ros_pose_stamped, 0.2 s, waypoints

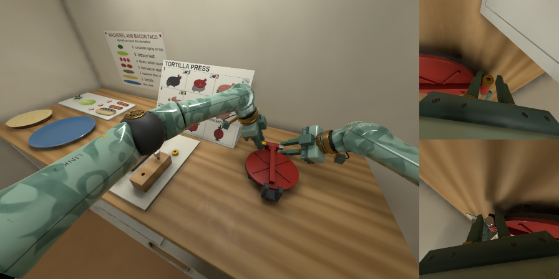R 640 -181 39, 44 59 -68, -88 12 -47, 26. L 652 -96 44, 11 -49 -86, 97 -13 20, 31. Base. Head 11 40. Camera 202 16 406, 76 15 -64, 19 -98 0
right_pose: {position: {x: 0.6404, y: -0.1808, z: 0.0385}, orientation: {x: -0.662, y: 0.633, z: 0.049, w: 0.399}}
right_gripper: {position: 0.0256}
left_pose: {position: {x: 0.6520, y: -0.0958, z: 0.0438}, orientation: {x: 0.744, y: 0.615, z: -0.117, w: 0.234}}
left_gripper: {position: 0.0306}
base: {forward: 0.0000, left: 0.0000, turn_left: 0.000}
head: {pan: 0.192, tilt: 0.690}

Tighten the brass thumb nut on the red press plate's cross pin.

right_pose: {position: {x: 0.6403, y: -0.1805, z: 0.0394}, orientation: {x: -0.665, y: 0.613, z: 0.014, w: 0.426}}
right_gripper: {position: 0.0000}
left_pose: {position: {x: 0.6518, y: -0.0971, z: 0.0434}, orientation: {x: 0.741, y: 0.622, z: -0.134, w: 0.213}}
left_gripper: {position: 0.0000}
base: {forward: 0.0000, left: -0.0002, turn_left: 0.000}
head: {pan: 0.190, tilt: 0.691}
